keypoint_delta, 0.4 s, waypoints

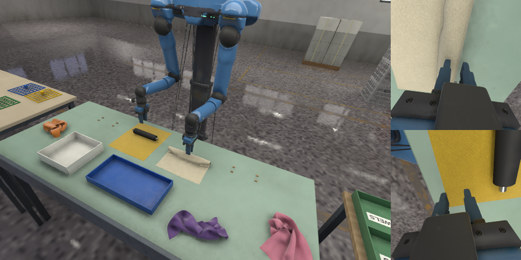R -320 773 1162, 0 100 0, -43 0 -90, 32. L 24 771 856, 0 100 -1, 43 1 90, 22. Base. Camera 824, 5 58 81, 100 -8 0

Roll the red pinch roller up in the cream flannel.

R500500500 L491501482502500504498501496 B500500500
